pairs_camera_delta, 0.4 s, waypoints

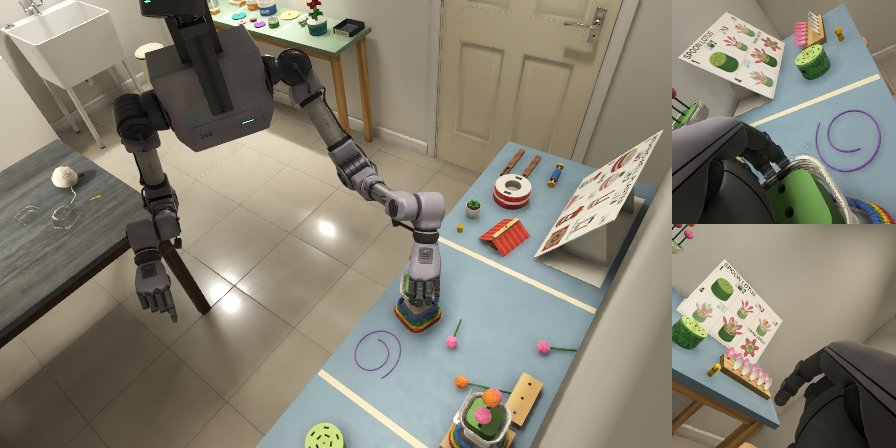R -423 227 1144, 18 94 28, 37 20 -91, 32, tips 15 14 125, 23 79 126, 5 43 74, -11 40 66, -27 37 59. L 216 165 1190, 14 67 73, 21 -74 64, 93, tips 15 15 122, 25 -94 125, 5 -93 125, -15 -95 122, -37 -88 109. Base. Camera 1151, -13 -67 -73

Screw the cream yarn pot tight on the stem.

R: position x=+0 y=+0 z=+0 rotation rx=+0.4 ry=+0.2 rz=+0.1 grip=+1 thumb thumb_x=+1 thumb_y=+1 thumb_z=-1 index index_x=+0 index_y=+0 index_z=+0 middle middle_x=+0 middle_y=+0 middle_z=+0 ring ring_x=+0 ring_y=+0 ring_z=+0 little little_x=+0 little_y=+0 little_z=-1 | L: position x=-2 y=+2 z=+5 rotation rx=+3.8 ry=+20.3 rz=+22.8 grip=-15 thumb thumb_x=+0 thumb_y=-16 thumb_z=+4 index index_x=-1 index_y=+8 index_z=+1 middle middle_x=+0 middle_y=+3 middle_z=+0 ring ring_x=+0 ring_y=+2 ring_z=+0 little little_x=+0 little_y=+0 little_z=+0 | base forward=+0 left=+0 turn_left=+0.0
